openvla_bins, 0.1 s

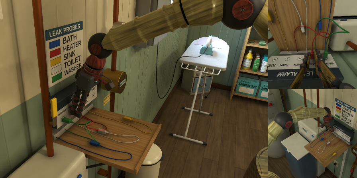R -208 78 928, -37 78 50, -36 38 -85, 14. Camera 589, 7 -90 -43

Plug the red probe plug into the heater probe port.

129 128 128 128 128 128 50
